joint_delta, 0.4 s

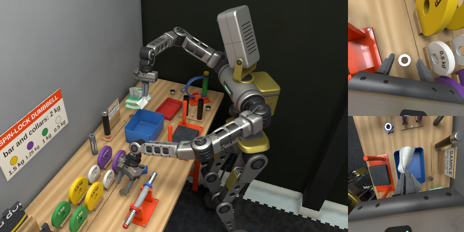R joints 118 40 -106 91 -66 79 -13, 493 -154 287, 11 21 -97, 88 -48 0, 3. L joints 78 20 -93 52 -122 66 72, 660 220 52, 41 23 -88, 50 -87 0, 60. Torso joints 452. Base. Camera 664 1165 1183, -19 -76 -62, -97 22 2

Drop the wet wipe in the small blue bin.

R491500497483491493494502 L500500500499500500500500 B500500500
